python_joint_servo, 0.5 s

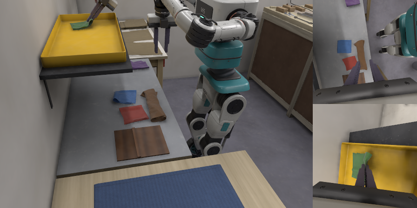R joints 120 32 -115 78 -95 61 -40, 699 -227 380, 65 -5 -76, -76 2 -65, 3. L joints 97 33 -74 111 104 -102 -10, 380 94 314, -1 -7 -100, -100 2 0, 36. Torso joints 403. Base. Camera 657 1172 756, -19 -80 -56, -97 22 1
right.servo_j([2.099, 0.562, -2.010, 1.357, -1.656, 1.058, -0.692])
right.gripper.move(0.003)
left.servo_j([1.694, 0.570, -1.298, 1.944, 1.814, -1.779, -0.169])
left.gripper.move(0.036)
torso.move(0.403)
base.move(0.000, 0.000, 0.000)

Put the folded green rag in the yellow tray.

right.servo_j([2.097, 0.564, -2.010, 1.359, -1.653, 1.061, -0.694])
right.gripper.move(0.013)
